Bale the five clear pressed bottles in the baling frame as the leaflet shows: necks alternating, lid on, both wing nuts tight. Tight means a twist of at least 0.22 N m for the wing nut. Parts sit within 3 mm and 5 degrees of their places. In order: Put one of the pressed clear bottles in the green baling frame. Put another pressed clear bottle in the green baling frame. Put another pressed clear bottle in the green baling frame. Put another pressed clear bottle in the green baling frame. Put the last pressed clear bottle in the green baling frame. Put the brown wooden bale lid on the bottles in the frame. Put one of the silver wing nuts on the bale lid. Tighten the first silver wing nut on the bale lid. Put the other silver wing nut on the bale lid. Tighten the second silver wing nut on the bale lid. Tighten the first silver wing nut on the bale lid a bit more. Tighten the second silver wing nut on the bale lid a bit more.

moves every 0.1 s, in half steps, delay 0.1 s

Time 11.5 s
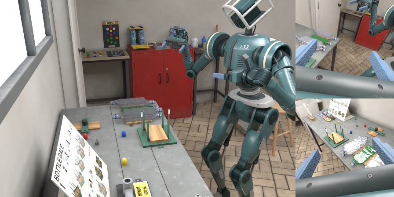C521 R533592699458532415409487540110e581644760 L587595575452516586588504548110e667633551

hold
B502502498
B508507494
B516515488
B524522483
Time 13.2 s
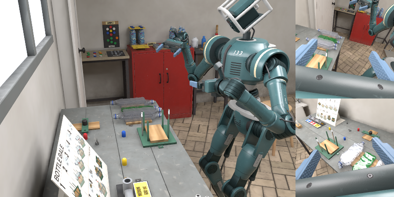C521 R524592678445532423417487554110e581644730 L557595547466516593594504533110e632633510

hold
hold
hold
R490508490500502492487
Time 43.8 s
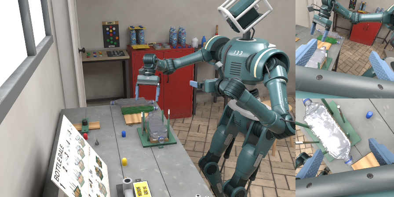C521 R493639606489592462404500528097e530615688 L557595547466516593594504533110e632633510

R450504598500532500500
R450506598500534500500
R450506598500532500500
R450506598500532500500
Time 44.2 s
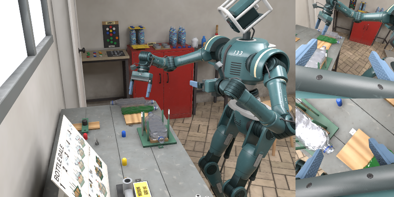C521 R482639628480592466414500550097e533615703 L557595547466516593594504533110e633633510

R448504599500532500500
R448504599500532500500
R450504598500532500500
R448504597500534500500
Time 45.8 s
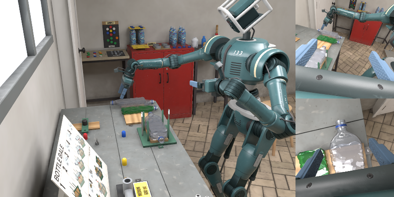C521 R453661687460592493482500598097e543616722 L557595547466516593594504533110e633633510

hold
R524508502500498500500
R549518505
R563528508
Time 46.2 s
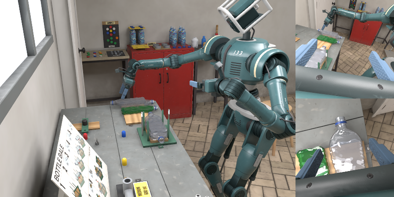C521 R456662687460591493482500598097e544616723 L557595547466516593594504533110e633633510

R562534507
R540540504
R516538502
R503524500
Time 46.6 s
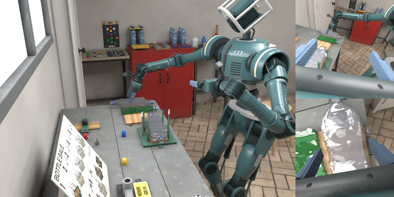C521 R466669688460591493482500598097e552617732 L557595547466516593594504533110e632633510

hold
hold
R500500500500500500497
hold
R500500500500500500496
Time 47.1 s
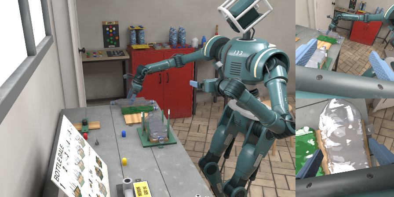C521 R466672688460591493482500598094e552617732 L557595547466516593594504533110e632633510

hold
R500500500500500500497
hold
R500500500500500500497
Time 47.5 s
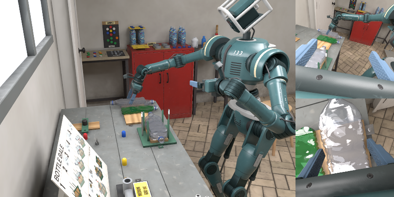C521 R467672688460591493482500598089e552617732 L557595547466516593594504533110e632633510

hold
R500500500500500500497
hold
hold
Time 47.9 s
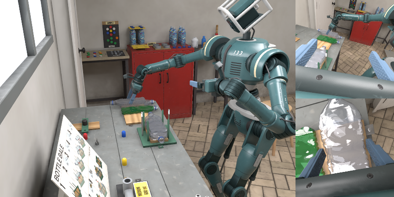C521 R467672688460591493482500598085e552617732 L557595547466516593594504533110e632633510

hold
R500472500500490500497
R500442497500480500496
R500412497501470501500
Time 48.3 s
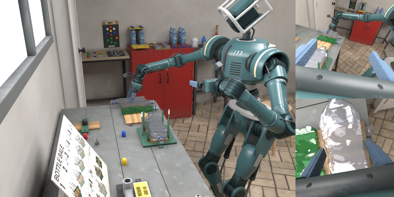C521 R466666688461591490475500597081e552615733 L557595547466516593594504533110e632633510

R502398496501466501500
R505398487500462500500
R510408473500462500500
R518428452500462500500
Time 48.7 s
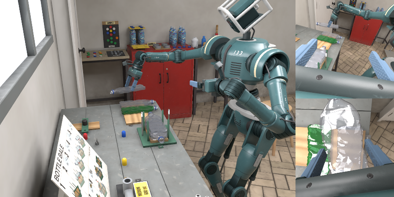C521 R468645685464591480451500587081e550609734 L557595547466516593594504533110e633633510

R525448431500462500500
R533472410501462499500
R538488398501464499500
R539496390500466500500
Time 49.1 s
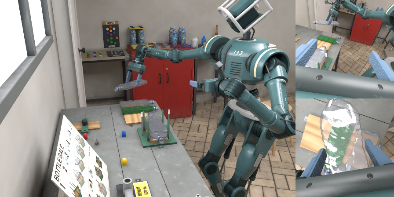C521 R474638667472592471429500570081e545609728 L557595547466516593594504533110e632633510

R539498390500468500500
R539498393500468500500
R539498393500466500500e470520440
R539496393500466500500
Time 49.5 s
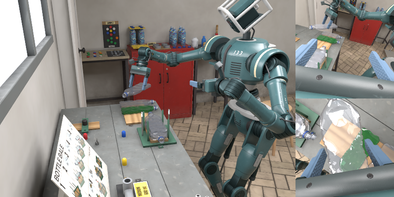C521 R481637647478592466415499553081e540612720 L557595547466516593594504533110e632633510

R539498393499466499500
R540498395499466499500
R540496395500466500500
R540496395500468500500
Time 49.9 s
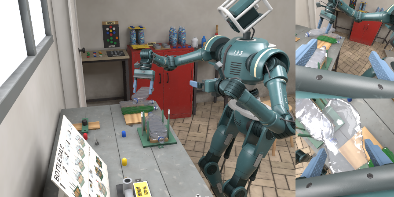C521 R489637624488592462405500530081e534614706 L557595547466516593594504533110e633633510

R539498393500468500500
R539498393499466501500
R540498395499466501500
R540496395500468500500
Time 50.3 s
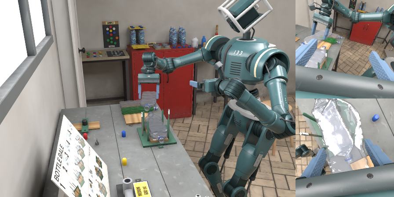C521 R499636598499592460400500503081e529613684 L557595547466516593594504533110e633633510

R539502399500468500500
R530532419500474500500
R520564442500482500500
R511586471497490500500
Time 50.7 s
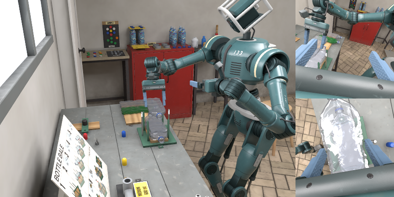C521 R505641582506592461401500485081e529612670 L557595547466516593594504533110e633633510

R504590490
R500574500e515540505
R499548501500502500500
R500522500
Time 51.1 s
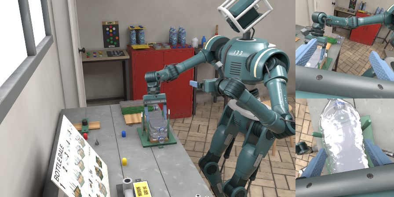C521 R506658580508592461402500482081e533621668 L557595547466516593594504533110e633633510

hold
hold
hold
R499502501
R499504501501500501512
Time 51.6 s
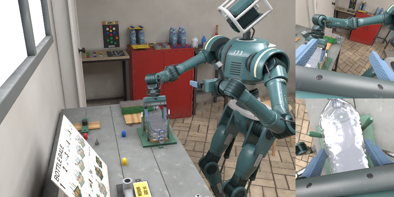C521 R506659580507592461402500482081e533621668 L557595547466516593594504533110e633633510

hold
hold
hold
R500496500500502500500
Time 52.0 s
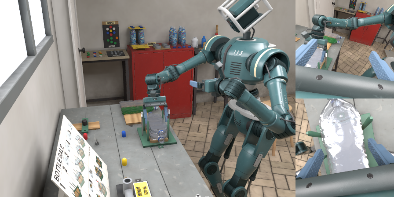C521 R506660580507592461402500482093e533621668 L557595547466516593594504533110e633633510

R500474500500506500500
R499446501500512500500
R496420507500522500500
R495410518500528500504
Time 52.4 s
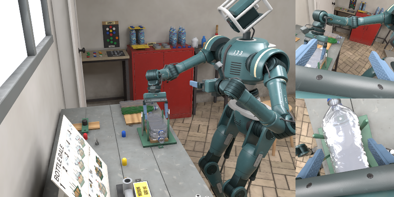C521 R505650580503592461400500492093e531618669 L557595547466516593594504533110e633633510

R492426547499532499500
R489454575499534499500
R484482596500534500500
R484498604501532499500e509516588
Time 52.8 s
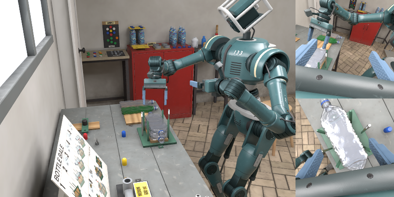C521 R503638591494591460401500513097e529615677 L557595547466516593594504533110e633633510

R485506606501532499500
R485506606500532500500
R485504609500532500500
R485504609500532500500
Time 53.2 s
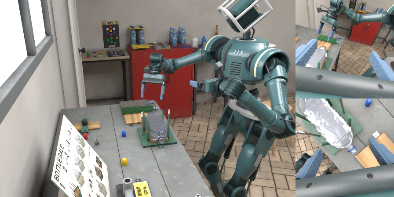C521 R500639614485591463407499537097e532618697 L557595547466516593594504533110e633633510

R484506607501532499500
R484506607501532499500
R485504606499532499500
R486504607500532500500
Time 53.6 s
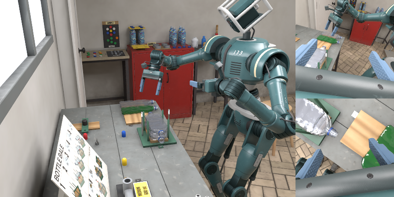C521 R497640637476591467418499558097e539616716 L557595547466516593594504533110e633633510

R485506609500532500500
R485506609500532500500
R484504607501530499500
R484504607501532499500
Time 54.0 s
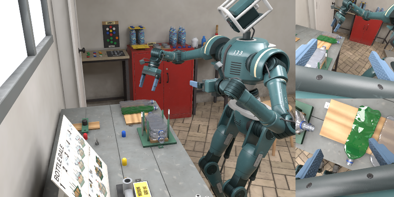C521 R494641661469591473434500575097e551611733 L557595547466516593594504533110e633633510

R485508609500532500500
R488514606500534500500
R488530595500536500500
R488552578499536499500
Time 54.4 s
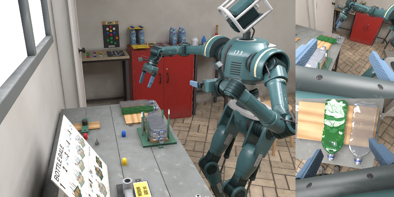C521 R491643683463591482455500589097e562601746 L557595547466516593594504533110e633633510

R493578551499534499500
R497592525500528500500
R498582507500522500500
R500560500500516500500
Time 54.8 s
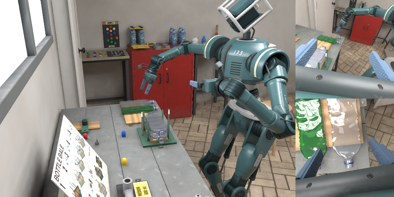C521 R490659693460591490476500597097e567598749 L557595547466516593594504533110e633633510

R500532500
hold
hold
R501500499500500500500
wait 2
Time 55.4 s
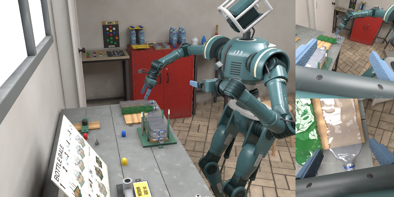C521 R490665693460591492481500598097e566602748 L557595547466516593594504533110e633633510

R479504495
R455510491500502500500
R434514486
R425518486
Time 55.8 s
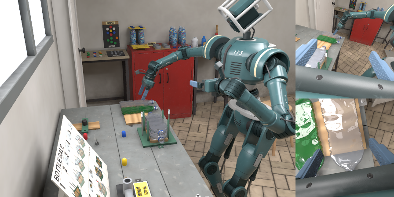C521 R484667692460591493482500598097e564606745 L557595547466516593594504533110e633633510

R430524484
R444530488
R468534492
R489532497501502501500
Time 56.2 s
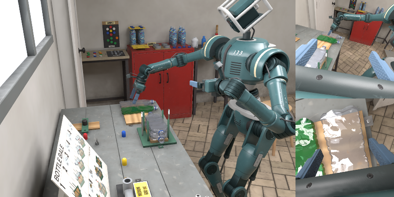C521 R471672689460592492482500598097e555617735 L557595547466516593594504533110e633633510

R500518500
R501506501
hold
R500500500500500500497
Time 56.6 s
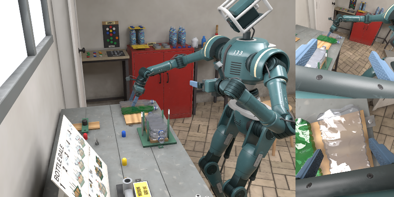C521 R470676689460591493483500599097e555619734 L557595547466516593594504533110e633633510

R500500500500500500496
hold
R500500500500500500497
hold
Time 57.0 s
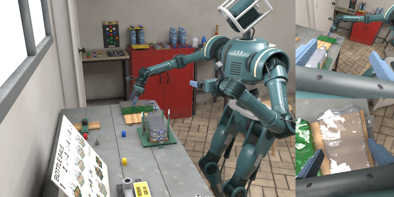C521 R470676689460591493483500599090e555619734 L557595547466516593594504533110e633633510

R500500500500500500497
hold
R500500500500500500497
hold
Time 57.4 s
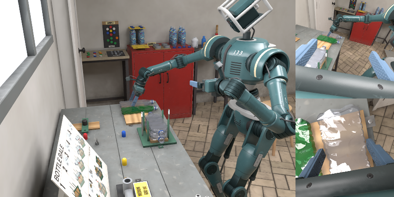C521 R470676689460591493483500599085e555619734 L557595547466516593594504533110e633633510

hold
hold
R500500500500500500497
R500500500500500500496
hold
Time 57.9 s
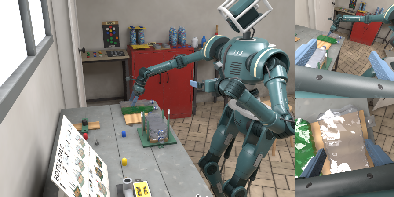C521 R470676689460591493483500599082e555619734 L557595547466516593594504533110e633633510

hold
R500474500500492500500
R500444500500482500500
R500414500500474500500
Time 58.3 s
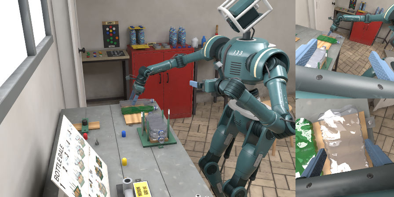C521 R470672689460591492479500598081e555618734 L557595547466516593594504533110e633633510

R502400496500470500500
R502394493501466501500
R505398487503466500500
R511412468501464499500
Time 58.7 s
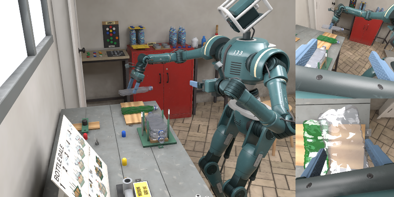C521 R471649687464591482455499589081e553609737 L557595547466516593594504533110e633633510

R517430448500464500500
R524458424500464500500
R530476407500464500500
R533490396500464500500
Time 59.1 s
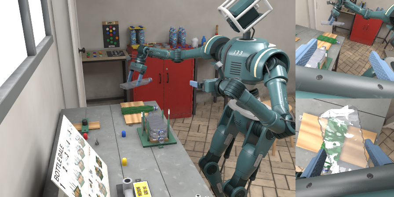C521 R475639675469592474435499576081e550609734 L557595547466516593594504533110e633633510

R535496395500466500500
R536498396500466500500
R536498396500466500500
R535496395500466500500
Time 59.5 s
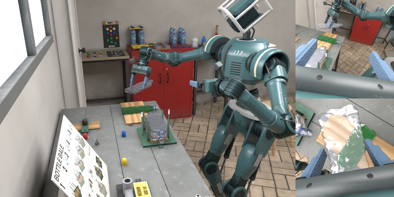C521 R482637653476592468418499557081e543612724 L557595547466516593594504533110e633633510

R536496393499466499500
R536498396499466499500
R535498397500466500500
R535498397500466500500
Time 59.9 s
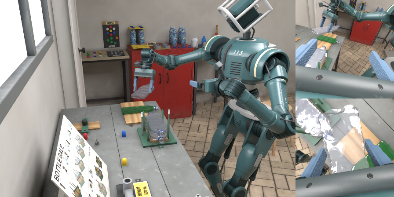C521 R489637630486592463406500534081e536614711 L557595547466516593594504533110e633633510

R535496397500468500500
R535496395500466500500
R536498396500466500500
R536498396500466500500
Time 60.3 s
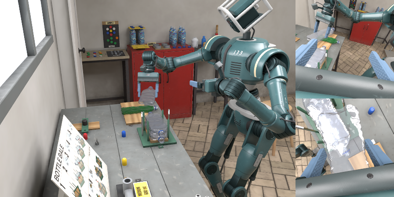C521 R498636605498592461400500507081e530614689 L557595547466516593594504533110e633633510

R535500400499468501500
R532516406499470501500
R526540423500476500500
R514566454500484500500
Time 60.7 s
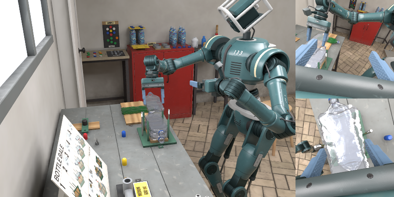C521 R504640585506592461401500485081e529613672 L557595547466516593594504533110e633633510

R506580483
R500568500
R499544501
R499522501
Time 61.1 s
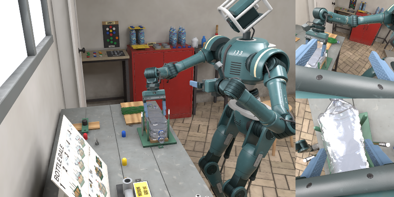C521 R505653583507592461402500482081e531618671 L557595547466516593594504533110e633633510

hold
hold
hold
R501502499
R501504499499502499512
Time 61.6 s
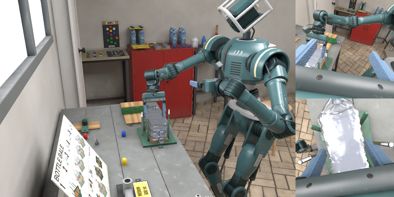C521 R505655583507592461402500482081e532619671 L557595547466516593594504533110e633633510

hold
hold
hold
R500496500
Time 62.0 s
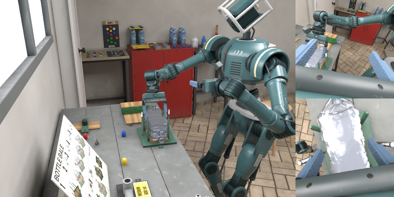C521 R505655583507592461401501483093e532620672 L557595547466516593594504533110e633633510

R500478500
R499456501
R499434501e492478491
R500422500e489468488
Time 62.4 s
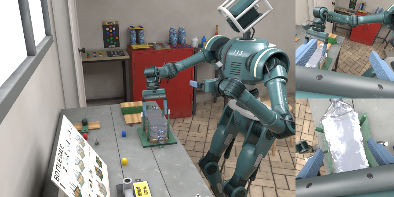C521 R505647583507592461401501483093e530616671 L557595547466516593594504533110e633633510

R501430499e490468490
R500446500
R500474500
R500492500
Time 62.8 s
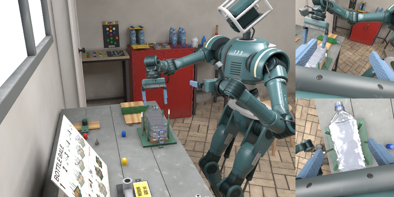C521 R505636583507592461401501483093e529611670 L557595547466516593594504533110e633633510

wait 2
B503500497
B514500490
B529500479
B543500468
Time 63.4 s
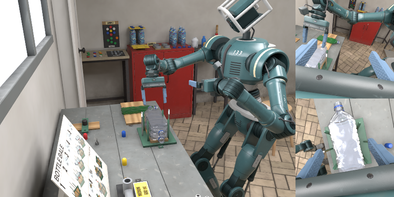C521 R501635584506592460401500485093e525611671 L553594548468516593595505532110e624633508

B553500460
B559500456
B560499455
B556499458
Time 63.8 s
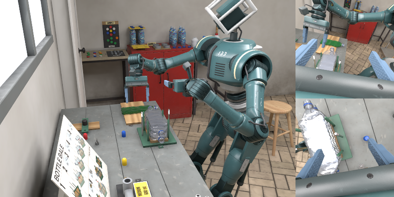C521 R478635592502592460400500495093e513611675 L526595550478516596597504522110e596633503

B548500464
B537500472
B522500483
B508500493
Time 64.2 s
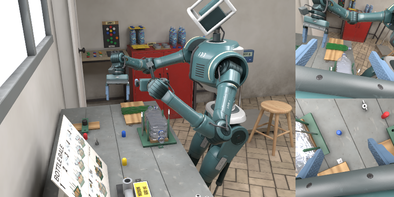C521 R455636602498592460400501506093e498611681 L497595555489516598599504511110e562633502

hold
B499500500
B502500499
B504500497
